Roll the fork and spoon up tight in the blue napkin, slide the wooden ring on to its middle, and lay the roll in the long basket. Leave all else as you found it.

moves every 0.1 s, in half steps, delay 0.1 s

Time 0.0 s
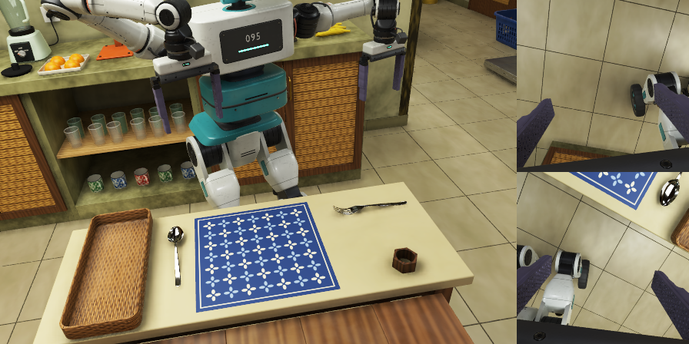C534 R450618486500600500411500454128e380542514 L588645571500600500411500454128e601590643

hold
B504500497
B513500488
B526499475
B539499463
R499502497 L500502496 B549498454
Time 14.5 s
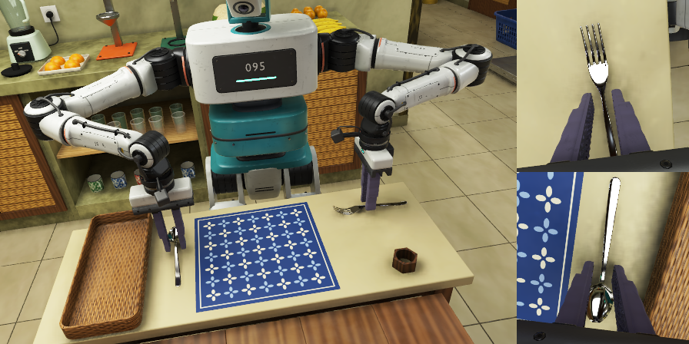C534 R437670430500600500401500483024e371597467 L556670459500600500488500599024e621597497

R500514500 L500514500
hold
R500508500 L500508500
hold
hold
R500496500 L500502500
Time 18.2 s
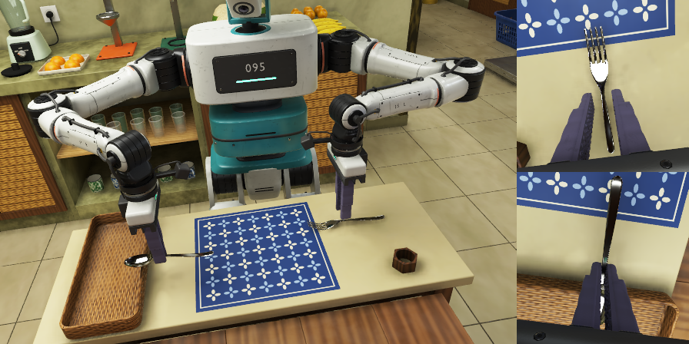C534 R435658410500600500514500401006e378593460 L538664446500600500485500599024e607597476

hold
L501506498
L503520499
L504530500
L503528499
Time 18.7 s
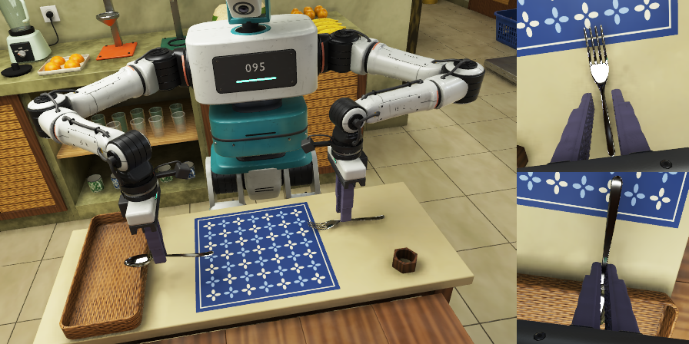C534 R435658410500600500513500401006e378593460 L538667446500600500485500599024e607597476

L500522500
L500516500
L500510500
hold
hold
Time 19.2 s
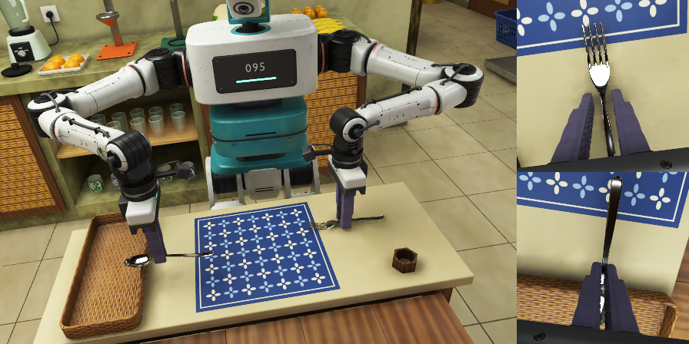C534 R435658410500600500513500401006e378593460 L538672446500600500485500599024e607600476

L500500500500500500476
hold
hold
hold
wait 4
L496472498
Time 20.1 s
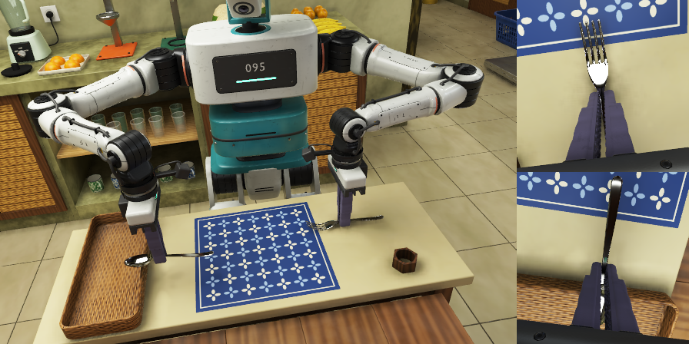C534 R435658410500600500513500401006e378593460 L538672446500600500485500599006e607600476

L489444495
L471430486e478464474
Re501498498 L453430477e461464458
L436440467e442470446
Re500508500 L424456463e430480444
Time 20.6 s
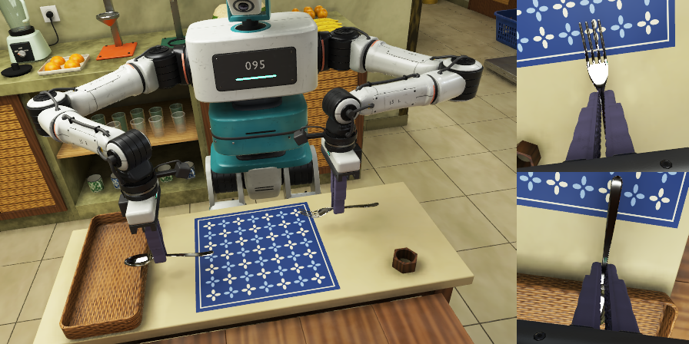C534 R435658410500600500513500401006e378592460 L531657442500600500485500599006e599592467

L420468459e422480447
L416482457
L414492457497502501500
L414498457497502501500
L414506457
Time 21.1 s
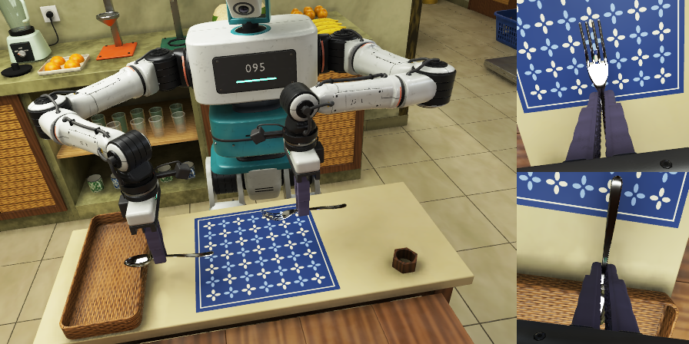C534 R435658410500600500513500401006e378593460 L510650432501600501486499599006e581589456

L414516457
L416524457
L420530457
L434542465497502501500e427514494
L452548474e449514499
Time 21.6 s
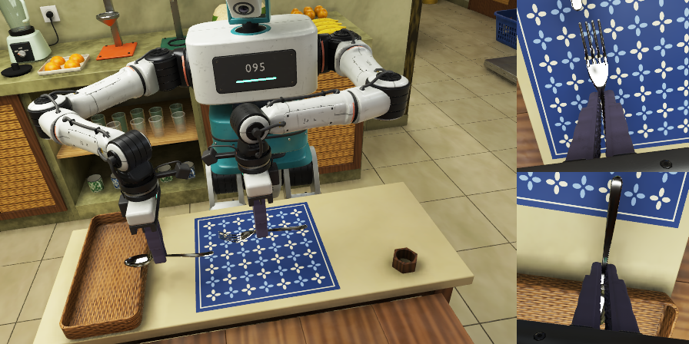C534 R435658410500600500513500401006e378593460 L487655420501600501486499599006e555592450

L476530486e474512500
L493510495
hold
hold
L502526501
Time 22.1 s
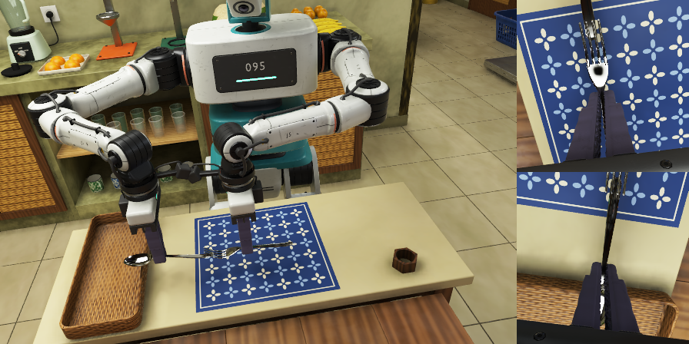C534 R435658410499600500513500401006e378593459 L481661416500600499487501599006e548594449

L502546501
L502544501
L502530501
L502520501
L502514501501500498511
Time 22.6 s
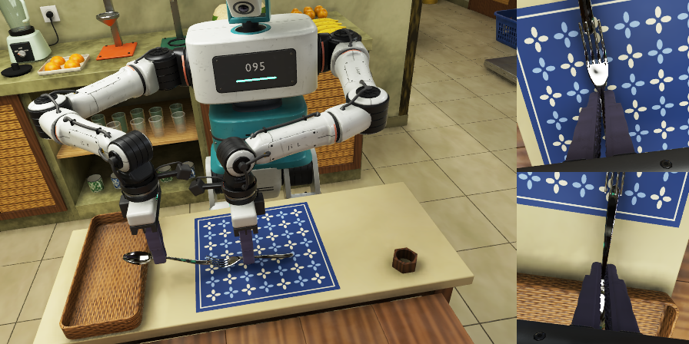C534 R435658410499600500513500401006e379593459 L481669416500600499487500599006e548598450

L500508500
hold
hold
hold
hold
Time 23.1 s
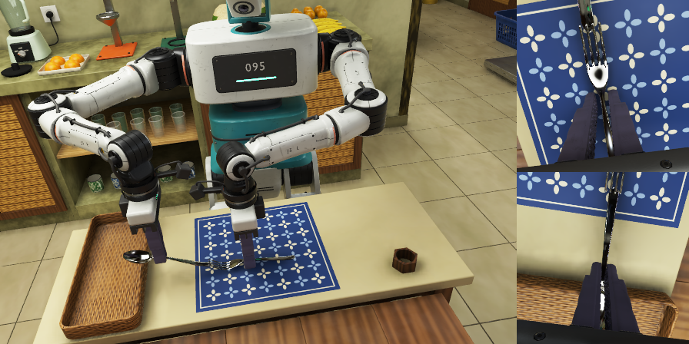C534 R435658410500600500513500401006e378593459 L481671417501600500487500599017e548599450

hold
hold
L500482500
L504466502500500500507
L524448503
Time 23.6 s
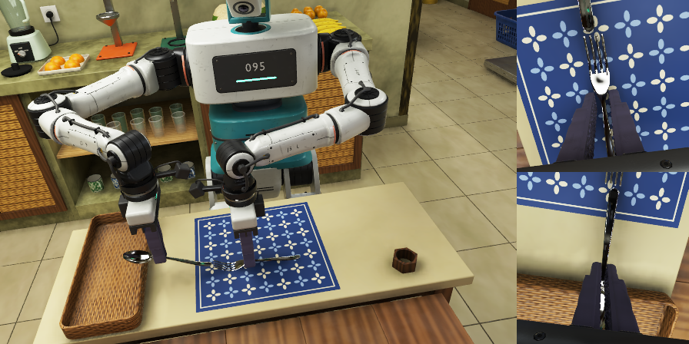C534 R435658410500600500513500401006e378593460 L481668417500600500487500599017e548598450

R508500501 L550440505
R545502505 L572448508e576468503
R584506510 L586466511
R602508513e561498456 L595478510
R604506514 L595486510
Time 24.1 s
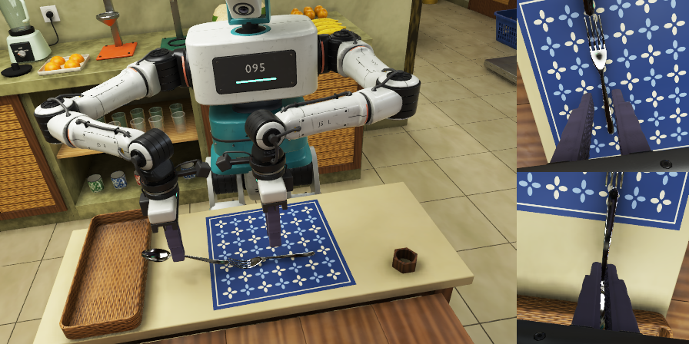C534 R450659412499600500513500401006e387594453 L501656419500600499486501599024e569591452

R602506513 L594494512
R601508513 L592502512
R602508513 L584512510
R596506513 L568518508
R557504508 L539512505
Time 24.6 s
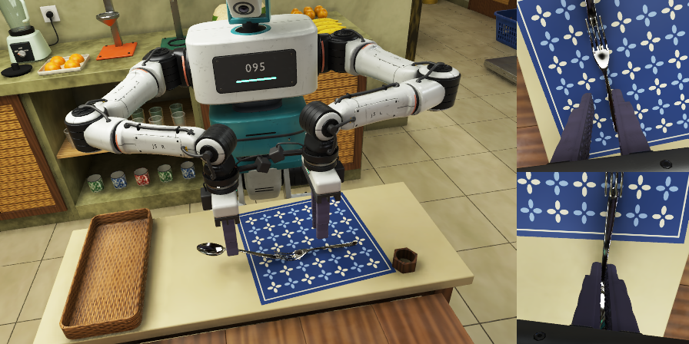C534 R478661416499600500513500401006e408595444 L525657422500600500487500599024e589593461

R519502501
hold
hold
hold
hold
